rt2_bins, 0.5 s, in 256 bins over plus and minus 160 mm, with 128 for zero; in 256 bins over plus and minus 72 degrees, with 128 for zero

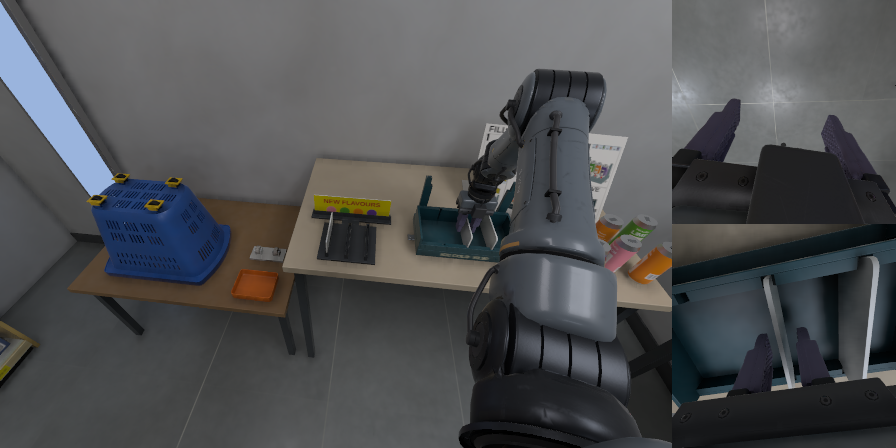R 25 -815 872, 0 0 -100, -98 -22 0, 30. L 584 153 746, 0 0 -100, 0 -100 0, 94. Base. Head -70 45. Camera 187 -76 1523, 24 -67 -71, -94 -34 0

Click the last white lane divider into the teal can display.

0 180 147 174 128 128 128 175 128 128 128 128 128 128 0 128 128 128 128 128
